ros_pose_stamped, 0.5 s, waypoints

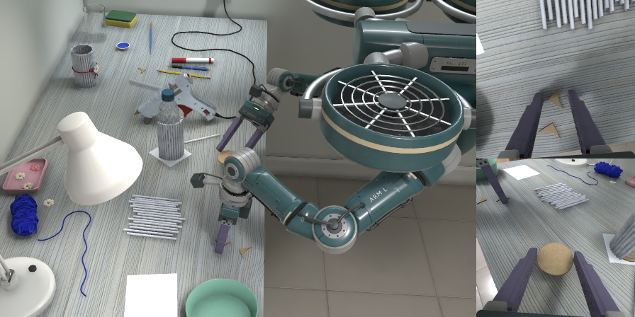R 411 -80 52, 52 63 -57, 77 -64 0, 55. L 417 186 13, 17 -2 -99, -11 -99 0, 38. Camera 372 1120 1014, 1 -77 -63, -100 -4 3
right_pose: {position: {x: 0.4112, y: -0.0795, z: 0.0517}, orientation: {x: -0.802, y: -0.378, z: -0.417, w: 0.197}}
right_gripper: {position: 0.0555}
left_pose: {position: {x: 0.4167, y: 0.1863, z: 0.0133}, orientation: {x: 0.995, y: -0.055, z: 0.085, w: 0.005}}
left_gripper: {position: 0.0381}

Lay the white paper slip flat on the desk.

right_pose: {position: {x: 0.4111, y: -0.0795, z: 0.0517}, orientation: {x: -0.802, y: -0.379, z: -0.418, w: 0.197}}
right_gripper: {position: 0.0516}
left_pose: {position: {x: 0.4166, y: 0.1865, z: 0.0132}, orientation: {x: 0.995, y: -0.055, z: 0.085, w: 0.005}}
left_gripper: {position: 0.0311}
